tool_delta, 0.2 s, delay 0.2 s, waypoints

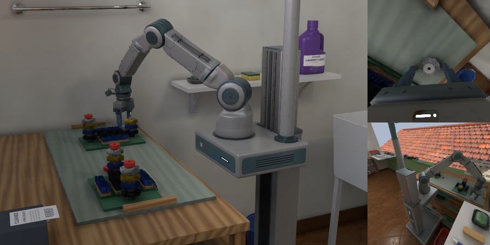R -283 552 2010, 0 100 1, 42 -1 91, 72. Base. Camera 1465, 0 26 97, 100 2 0

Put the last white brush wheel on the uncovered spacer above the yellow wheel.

R500500506500500499500 B500500500
